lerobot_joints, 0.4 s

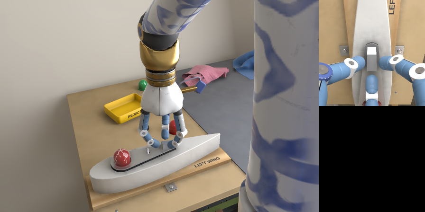R joints 7 2 6 123 0 55 -150, 393 0 933, 0 0 -100, -87 50 0, 22, tips 0 -19 147, 16 10 147, -17 10 147. Torso joints 444. Base. Camera -39 167 1306, 80 -30 -52, -38 -92 -5
{"j1.pos": 6.5, "j2.pos": 1.8, "j3.pos": 6.4, "j4.pos": 123.1, "j5.pos": -0.1, "j6.pos": 55.1, "j7.pos": -150.2, "grip.pos": 16, "thumb_x.pos": 0.0, "thumb_y.pos": -19.0, "thumb_z.pos": 146.8, "index_x.pos": 16.2, "index_y.pos": 9.6, "index_z.pos": 146.8, "middle_x.pos": -16.7, "middle_y.pos": 9.6, "middle_z.pos": 146.7, "t1.pos": 444.2, "forward.pos": 0.0, "left.pos": 0.0, "turn_left.pos": 0.0}

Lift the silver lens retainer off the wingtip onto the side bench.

{"j1.pos": 6.5, "j2.pos": 2.3, "j3.pos": 6.4, "j4.pos": 123.9, "j5.pos": -0.1, "j6.pos": 53.7, "j7.pos": -150.1, "grip.pos": 0, "thumb_x.pos": 0.0, "thumb_y.pos": -13.2, "thumb_z.pos": 146.8, "index_x.pos": 12.6, "index_y.pos": 7.0, "index_z.pos": 146.9, "middle_x.pos": -10.3, "middle_y.pos": 5.8, "middle_z.pos": 146.7, "t1.pos": 444.2, "forward.pos": 0.1, "left.pos": -0.1, "turn_left.pos": 0.0}
